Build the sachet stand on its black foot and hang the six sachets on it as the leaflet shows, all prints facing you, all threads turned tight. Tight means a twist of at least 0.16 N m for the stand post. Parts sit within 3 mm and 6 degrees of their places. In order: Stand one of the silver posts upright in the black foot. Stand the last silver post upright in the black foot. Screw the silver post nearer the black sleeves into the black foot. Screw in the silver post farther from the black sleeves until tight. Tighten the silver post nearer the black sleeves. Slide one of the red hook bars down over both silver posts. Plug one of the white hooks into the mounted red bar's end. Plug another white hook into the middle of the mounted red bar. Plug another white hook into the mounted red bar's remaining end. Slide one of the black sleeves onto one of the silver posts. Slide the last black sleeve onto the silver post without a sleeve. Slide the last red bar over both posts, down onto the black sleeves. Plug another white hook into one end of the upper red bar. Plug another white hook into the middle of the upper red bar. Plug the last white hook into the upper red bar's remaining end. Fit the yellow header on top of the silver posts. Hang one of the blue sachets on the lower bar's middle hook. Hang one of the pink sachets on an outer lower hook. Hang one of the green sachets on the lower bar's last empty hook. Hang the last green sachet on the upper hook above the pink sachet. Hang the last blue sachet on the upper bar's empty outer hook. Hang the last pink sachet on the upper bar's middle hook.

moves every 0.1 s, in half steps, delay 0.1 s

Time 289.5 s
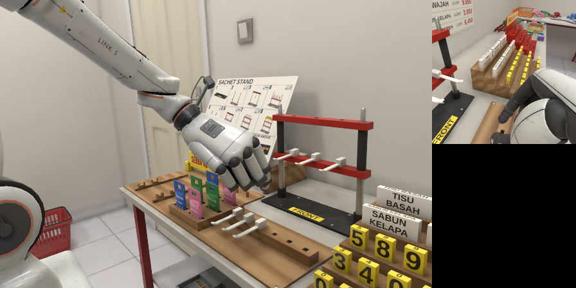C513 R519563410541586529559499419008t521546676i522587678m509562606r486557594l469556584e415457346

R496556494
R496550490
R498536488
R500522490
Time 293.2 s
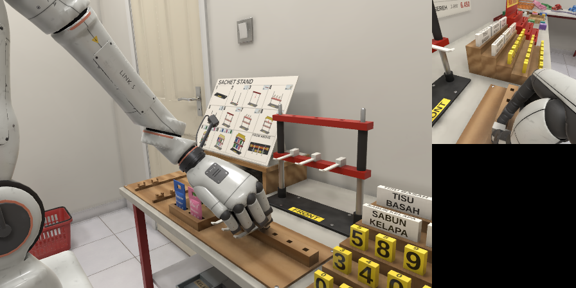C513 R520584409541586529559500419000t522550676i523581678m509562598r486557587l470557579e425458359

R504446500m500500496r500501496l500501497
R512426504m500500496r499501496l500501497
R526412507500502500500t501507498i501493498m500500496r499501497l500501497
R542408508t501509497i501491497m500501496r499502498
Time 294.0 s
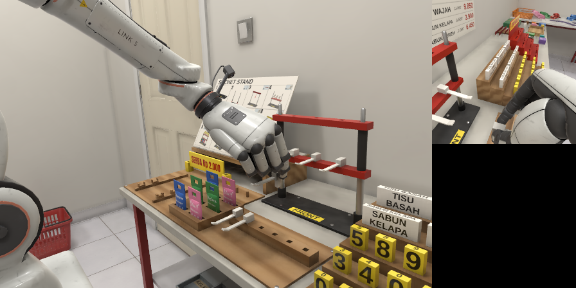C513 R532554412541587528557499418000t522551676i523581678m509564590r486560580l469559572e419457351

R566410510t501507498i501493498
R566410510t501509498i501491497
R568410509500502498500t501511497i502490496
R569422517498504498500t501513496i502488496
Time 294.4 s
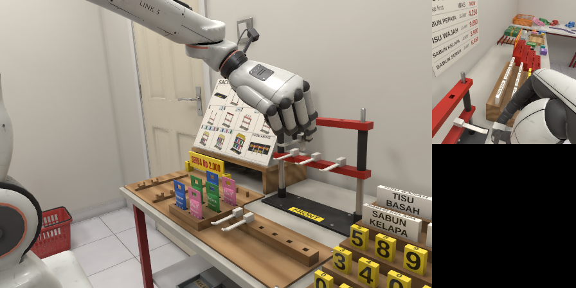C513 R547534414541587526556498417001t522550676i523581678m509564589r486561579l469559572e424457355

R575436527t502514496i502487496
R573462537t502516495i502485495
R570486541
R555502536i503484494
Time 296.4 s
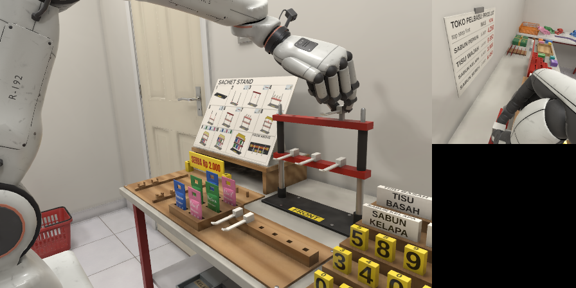C513 R571524426543587524556495417001t522550676i523581678m509564589r486561579l469559572e442463370

hold
R498498496
R496498496
hold
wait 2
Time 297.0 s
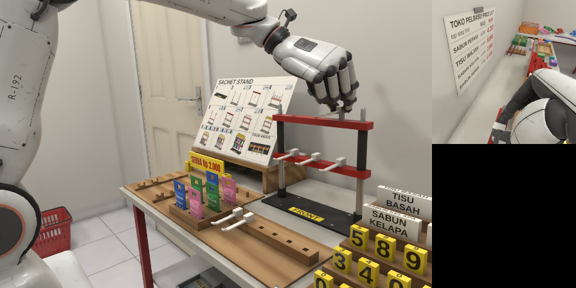C513 R571524425543587524556495417001t522550676i523581678m509564589r486561579l469559572e442463370

R500500498500500502500
R500504498
R500510498
R500514498500498502500
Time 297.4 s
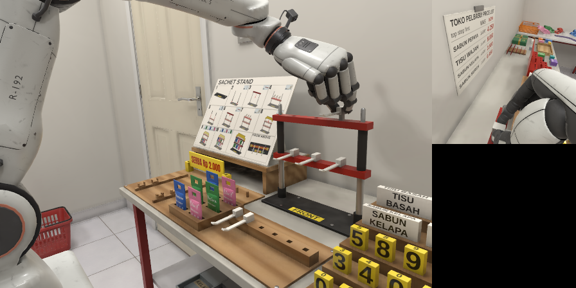C513 R571525425542588523556495417001t522550676i523581678m509564589r486561579l469559572e443463370

R500512498
R500508498
R500502500498500500500
hold
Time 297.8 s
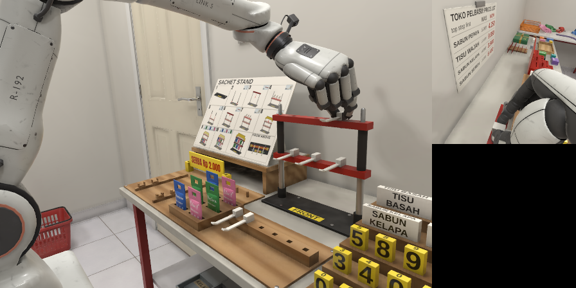C513 R571528425541588524557496418001t522550676i523581678m509564589r486561579l469559572e443463370

R498498498500500500500
R498498498
Rt501505499i501495499
Rt500502500i500498500
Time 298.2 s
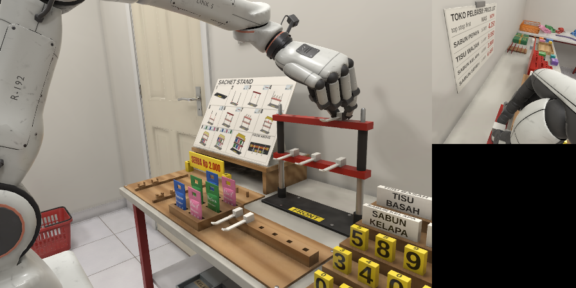C513 R571528425541588523557496418001t522550676i523581678m509564589r486561579l469559572e443463370

Rt500499500i500501500
Rt500498500
Ri500501499
Rt500498500i500502500
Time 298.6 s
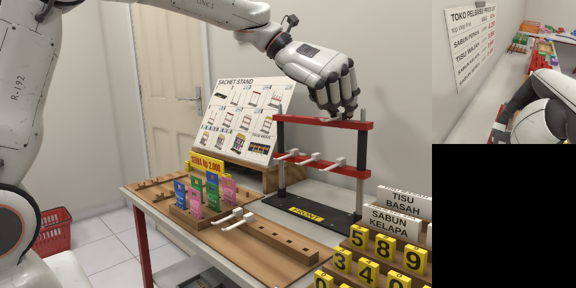C513 R572527425541588523557496418003t522549676i523583678m509564589r486561579l469559572e443464370

Rt500498500
Rt500498500
R498496496t500498500
R492486492
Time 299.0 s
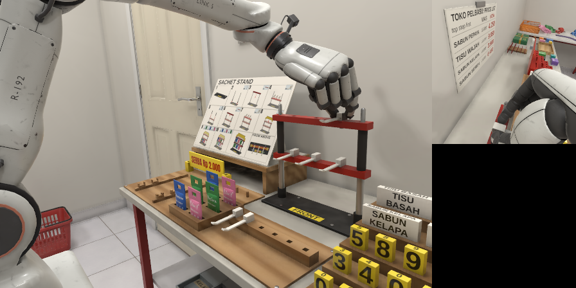C513 R571528425541588523557495418006t522547676i523584678m509564589r486561579l469559572e443464370

R479474485i499502500m500500503r500499502l500499502
R459470474m500498507r500496505l501498505
R439476464502500500500i499502500m500496508r500497509l502496506
R420496459504498500500m499500507r500498508l501498507
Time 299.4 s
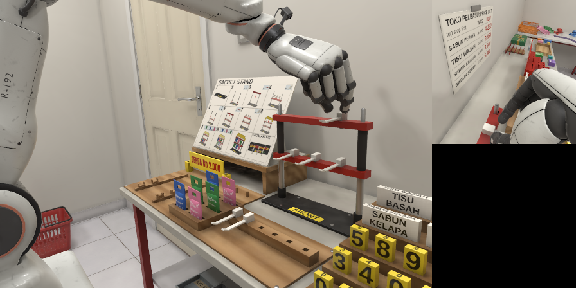C513 R565523422541588523557495418007t522546676i522586678m510562594r486558584l469557576e439461367

R410518455506498500500t499500501m499501506r500499504
R410538461506498500500m500501507r500500503l500501504
R411548469m500499505r500500503l501500503
R417562485502500502500m500500503r500500503
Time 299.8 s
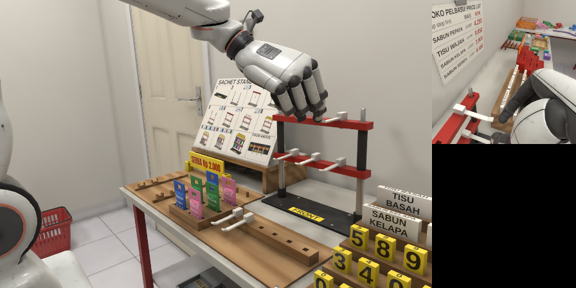C513 R547528414542586528558498419007t521546677i522587678m509562603r486557591l469556582e423457354

R426576501m500500502r500500503l501499502
R432586511500500502500
R434586514
R435586516
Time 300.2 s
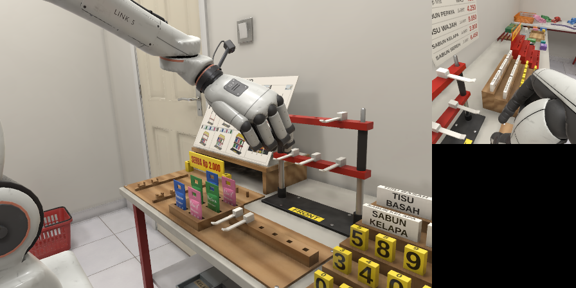C513 R531544414542586529558499419007t521546677i522587678m509561605r486557594l470555585e417457348

R435588516
R440586512
R446582508
R458576502
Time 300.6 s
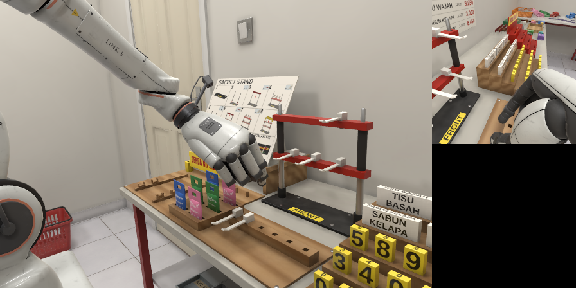C513 R517563418542586529558499418007t521546677i522587678m509561605r486557594l470555585e418457351

R472568495
R488548488
R496528490
R498512494
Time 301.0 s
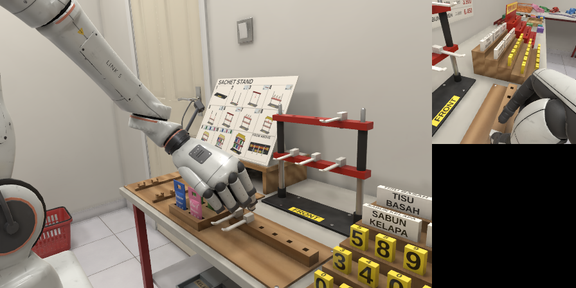C513 R512576417542586529558499419007t521546677i522587678m509561605r486557594l470555585e421457356

hold
hold
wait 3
R504500500
hold
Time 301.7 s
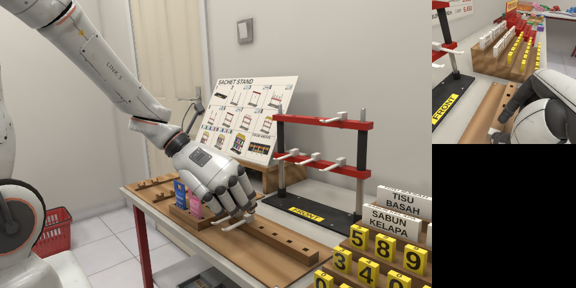C513 R512577417541586529558500419007t521546677i522587678m509561605r486557594l470555585e422457356

hold
hold
R502506500
R506514500
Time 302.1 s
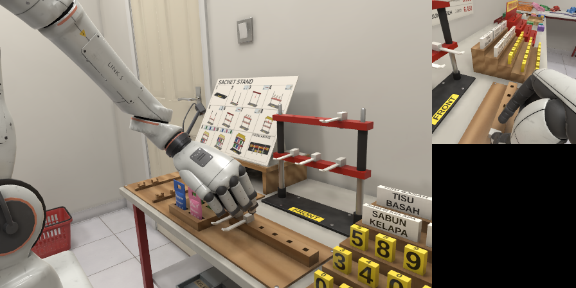C513 R513577417541586529558500419007t521546677i522587678m509561605r486557594l470555585e422457357

R508524502
R506528502
R504524502
R500516500
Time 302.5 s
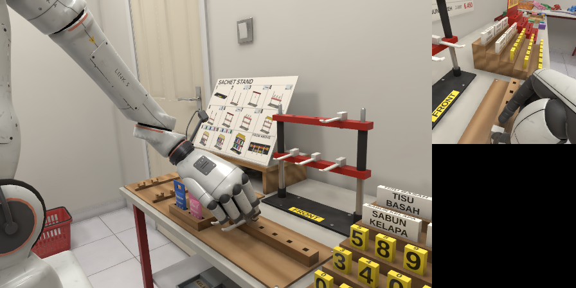C513 R514583417541586529558499419007t521546677i522587678m509561605r486557594l470555585e425458361

hold
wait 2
Rt500506500i501495500
hold
Rt500506499i501495500
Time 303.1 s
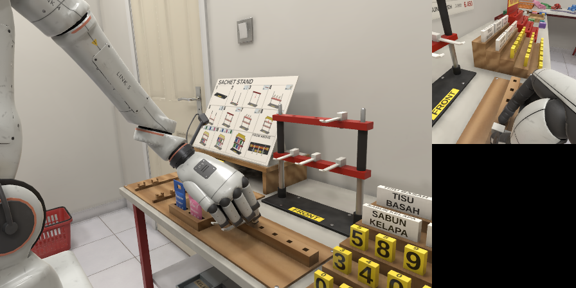C513 R514584418541586529558500419005t522547677i522586678m509561605r486557594l470555585e426458362

Rt499502499i500499500
Rt500508498i501493498m500500498r500500498l500501498
Rt500513496i502487496m500499495r500500496l500500496
Rt500515495i502486495r500500496l501500496
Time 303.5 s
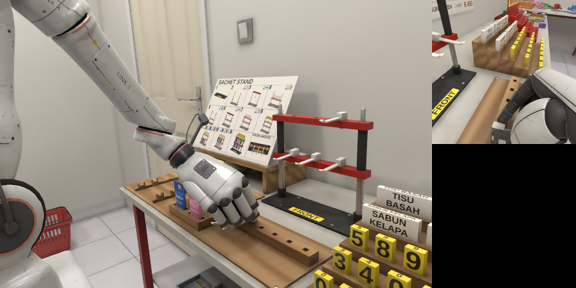C513 R514584418541586529558500419000t522551677i523583678m509562605r486557594l470555584e426458362

Rt500509497i501493497m500500495r500500496l501501496
Rt500508498i501494498m500500495r500500496l501501496
Rr500500496
R500496498m500500496r500501496l500501497
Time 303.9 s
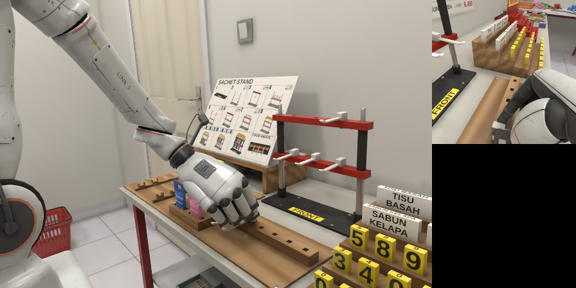C513 R514584418541586529558500419000t522552677i523582678m509561598r486557588l470556579e426458362

R500488498t500509497i501491497m500500496r500501496l500501497
R502470498t500508498i501493498m500500496r499501496l500501497
R504448500m500500496r499501496l500501497
R512428506m500501497
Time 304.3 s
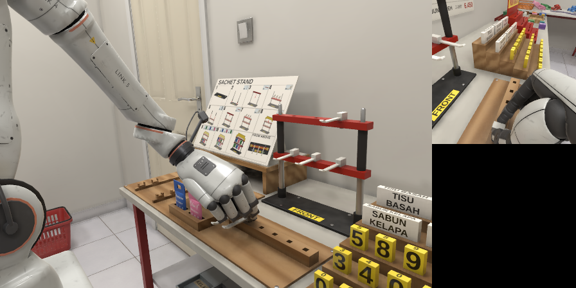C513 R514581418541586529558500419000t522552677i523582678m510561593r486558583l470558575e424458360

R524412511500502500500t501508497i501492497r500502498l500501498
R537406515t501510497i501490497m500502498l500501499
R549406518498502500500t501512496i501488496r500502499
R557408520498504498500t501514496i502487496
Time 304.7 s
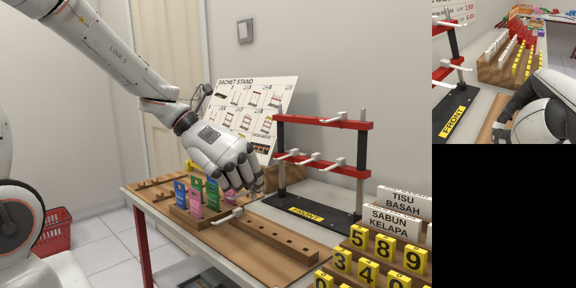C513 R519564420541586529558500418000t522552677i523582678m510563590r486560580l469559572e420457353

R563408522t502515495i503485495
R561412520498502498500t502517494i503484494
R561408520498502498500t502514495i502486495
R561410520498504498500t501512496i501488496
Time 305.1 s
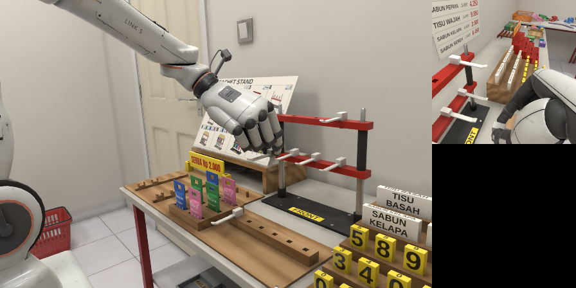C513 R531544424542587526556498417000t522552676i523582678m510564589r486561579l469559572e422457355

R561412522t502514496i502486496
R565420528500502498500t502516495i502485495
R569436535t502517495i503484494
R572462541
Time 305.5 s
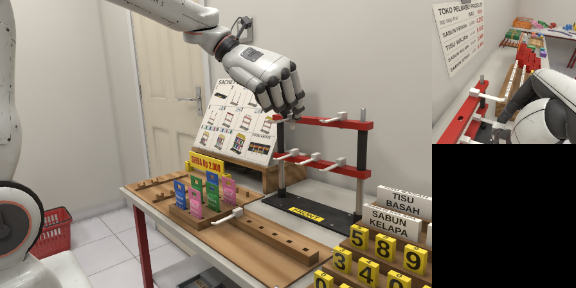C513 R545525429542587524554497416000t522552676i523582678m510564589r486561579l469559572e429458362

R566488544
R553502536
R535506523
R516504509
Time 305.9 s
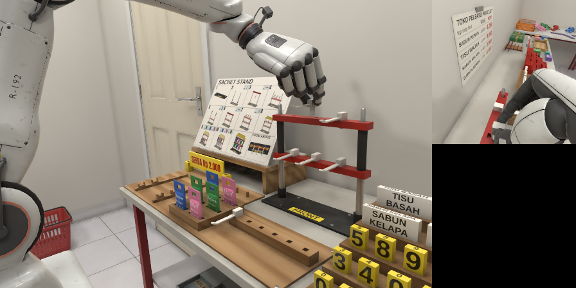C513 R559521438542588524554497416000t522552676i523582678m510564589r486561579l469559572e440463373

R504502502
Rt502514495i501486495
Rt502508497i501492497r499501499
Rt502507498i501493498
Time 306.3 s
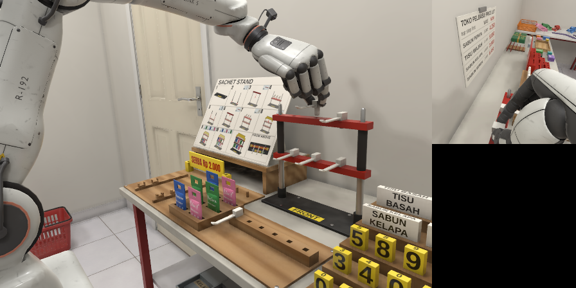C513 R561521439543587524554497416000t522552676i523582678m510564589r486561579l469559572e441464374

hold
hold
hold
R498496498
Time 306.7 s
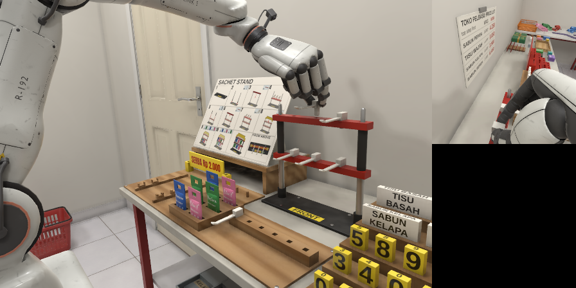C513 R561521439543587524554497416000t523552676i523582678m510564589r485561579l469559572e441464374

hold
hold
hold
R498502498498500500500
R496504498496498498500
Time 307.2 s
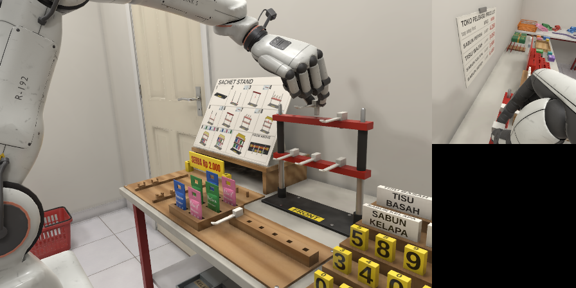C513 R561521439543587524554497416000t523552676i523582678m510564589r485561579l469559572e441464374

R496508500496496498500
R496508498496498498500
R498508498
hold
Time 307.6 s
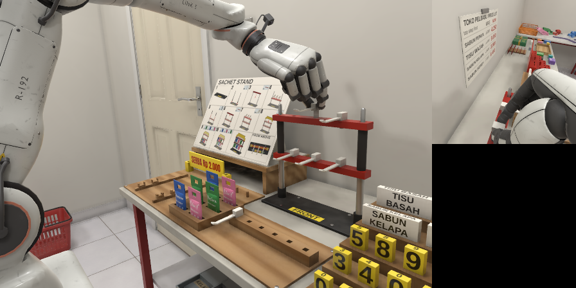C513 R561523439544587522555493417000t523552676i523582678m510564589r485561579l469559572e441464375

R498502498
hold
hold
hold
R500500498
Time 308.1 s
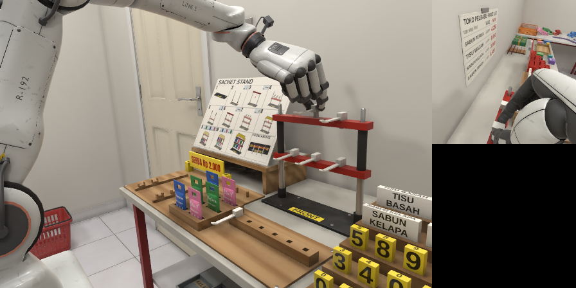C513 R560524440544587522555493417000t523552676i523582678m510564589r485561579l469559572e441464375

R500504498498498500500
R502510498498498502500
R502514498498500502500
R500510498498500502500
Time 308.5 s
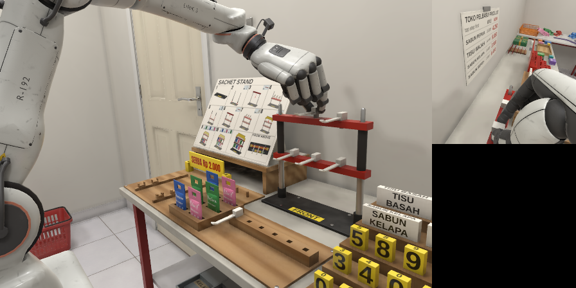C513 R561526440543588521556493418000t523552676i523582678m510564589r485561579l469559572e441464375

R500506498
hold
hold
R498500498
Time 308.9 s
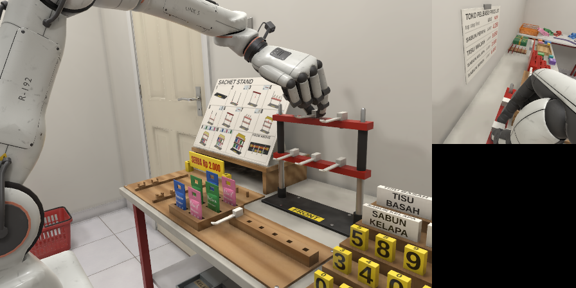C513 R561527440542588521556493418000t523552676i523582678m510564589r485561579l469559572e442465376

hold
Rt500505498i500494498
Rt500502500i500498500
Rt500499500i500501500
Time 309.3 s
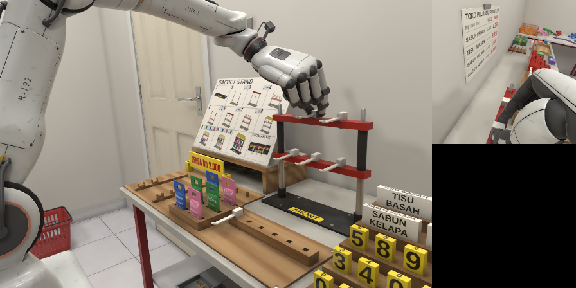C513 R561527440542588521556493418000t523552676i522583678m510564589r485561579l469559572e442465376

Rt500498500
Rt500497500i500501499
Rt500497500i500502500
Rt500496500i500503500
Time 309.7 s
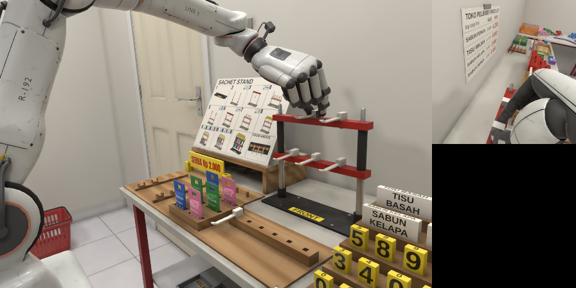C513 R561528440542588521556493418003t523550676i523585678m510564589r485561579l469559572e442465376

Rt499496500
R498496496t499496501i500501500
R492486492t499496501i500499500
R483476487i500499500r501500500l499500500
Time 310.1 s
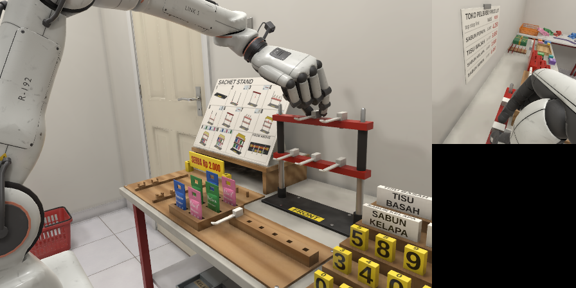C513 R561527439542588521556493418008t523547676i523587678m510564589r485561579l469559572e442465376

R465470475502500500500t499499500m500498504r501498503l500498503
R447474464504500500500t499501500i499500500m500499506r501498505l500499505
R428492453506498500500m500497508r500496507l502497508
R420516449506498500500m499500509r499498508l501499505
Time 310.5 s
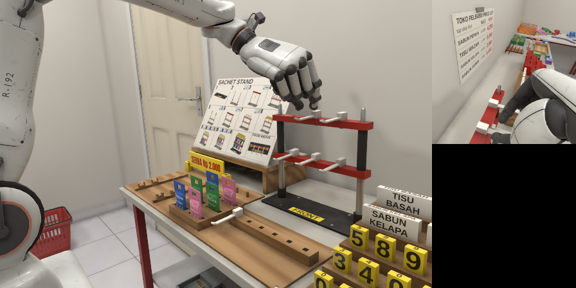C513 R552522434542588523557494418008t522545677i522587678m510562594r487559583l468558576e435461369

R418536451508498502500m499500507r499499506l500501504
R418548457508498502500m499501506r500501505l501500502
R425560471506500502500r500500503l501500502
R431574485504500500500m500501503r500500503
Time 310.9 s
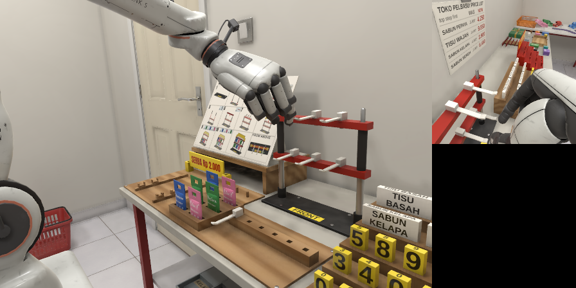C513 R534531425543586529558499419007t522546677i522587678m509561603r486557591l469557582e422457354

R440584494504500500500l500499502
R440590498504500500500
R442588502504500500500
R442590502504500502500l501499501
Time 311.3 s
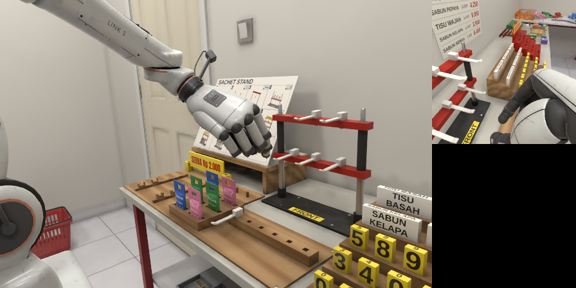C513 R521549424544584532558500419007t522546677i522587678m509562605r486557594l469556584e418457350

R444590500504500502500i500501500
R450584498504500500500
R462576497
R472568495
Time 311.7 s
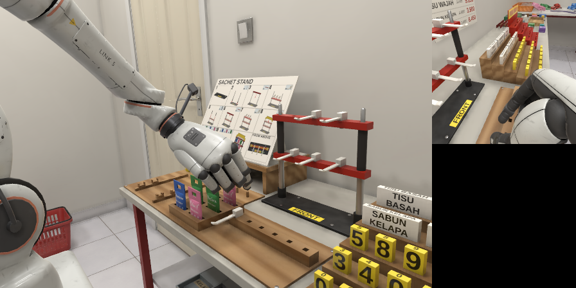C513 R510568425545582534558502418008t522546677i522587678m509562605r486557594l470555585e419457353

R484546495
R492528494
R498512498
hold
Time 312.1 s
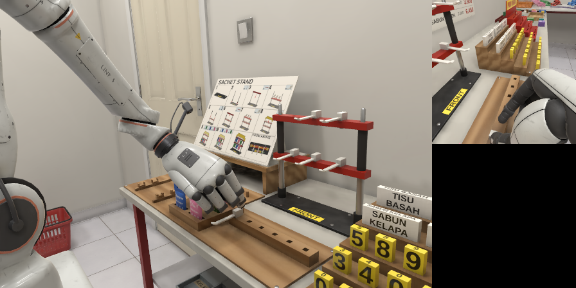C513 R507577424545582535558503419008t522546677i522587678m509562605r486557594l470555585e422457358

R500498498
hold
R500500498
R502506502
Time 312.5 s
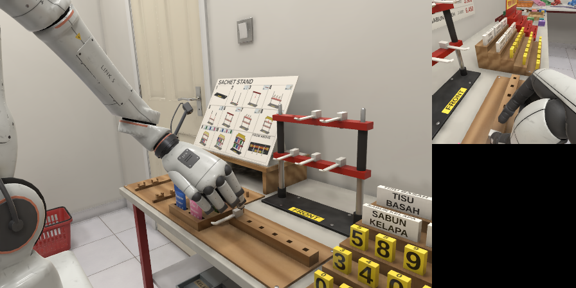C513 R507577424544583535558503419008t522546677i522587678m509562605r486557594l470555585e422457358

R506514504
R508524504502498500500
R506528504
R504522500
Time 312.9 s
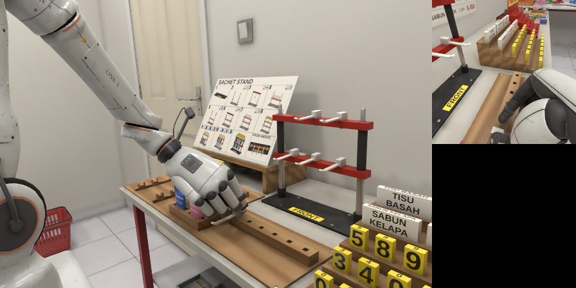C513 R508581425544582536559503419008t522546677i522587678m509562605r486557594l470555585e423458361

R502514500
hold
hold
hold
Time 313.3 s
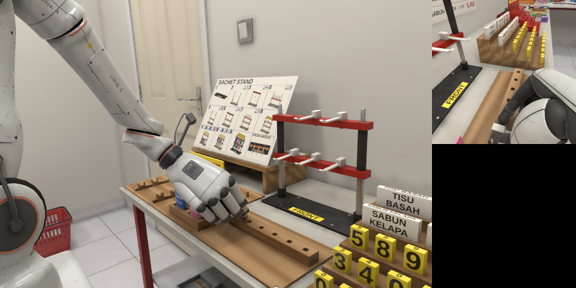C513 R508584426544582536559503419008t522546677i522587678m509562605r486557594l470555585e425458364

R500500498t500503500i500498500
Rt499505500i500495500
Rt499505500
Rt499500500i500495500
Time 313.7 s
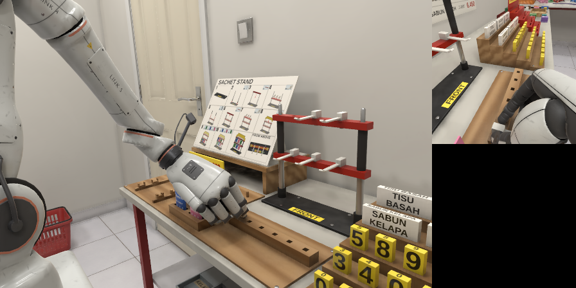C513 R508584426544582536559503419003t522549677i522584678m509562605r486557594l470555585e425458364

Ri501495500
Rt500502499i500499500
Rt501510498i501494498m500499499r500500499l500501499
Rt502517495i502489495m500499495r500500496l501500496
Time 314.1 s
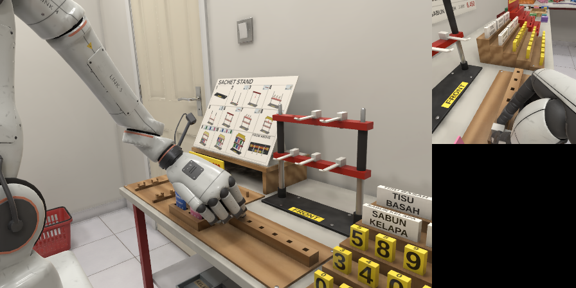C513 R508584426544582536559503419002t521548677i523581678m509562605r486557594l470555585e425458364

Rt501517495i502487495l501501496
Rt500511497i501492497m500500495r500500496l501501496
R500498498t501512497i502490497m500500495r500500496l501501496
R500490498t500508498i501494498r500500496
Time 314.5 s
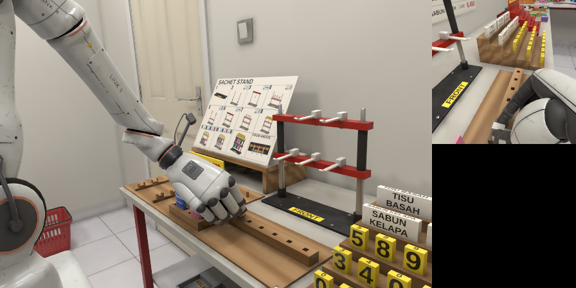C513 R508584426544582536559504419000t522551677i523581678m509562599r486557589l470557580e425458364

R500480498m500500496r500501496l500501497
R502460500m500500496r500501496l500501497
R506440502i501493498m500500496r500501496l500501497
R516420509t501509497i501492497m500500496r499501496l500501497
